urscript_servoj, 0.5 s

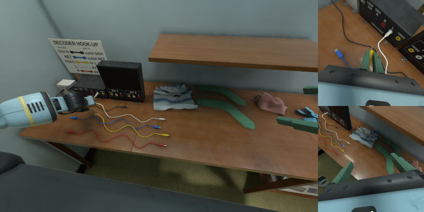R joints 37 69 20 140 -94 80 -6, 407 -308 365, 69 40 -60, 68 -65 34, 110. L joints 94 69 -96 99 -149 60 89, 563 517 80, 56 42 -71, 59 -81 -1, 11. Torso joints 451. Base. Head 9 47. Camera 166 12 565, 68 10 -73, 15 -99 0
servoj([0.6542, 1.2002, 0.3524, 2.4459, -1.6392, 1.3885, -0.1013]) # right
rq_move(0) # right
servoj([1.6413, 1.2106, -1.6731, 1.7228, -2.5935, 1.0546, 1.5598]) # left
rq_move(229) # left
set_torso([0.451])
set_base([0.000, 0.000, 0.0000])
set_head([0.1510, 0.8186])

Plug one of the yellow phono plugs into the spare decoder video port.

servoj([0.6554, 1.2008, 0.3522, 2.4463, -1.6389, 1.3884, -0.1004]) # right
servoj([1.6616, 1.1880, -1.6855, 1.5599, -2.4296, 0.6838, 1.1269]) # left
rq_move(255) # left
set_base([0.000, 0.000, -0.0001])
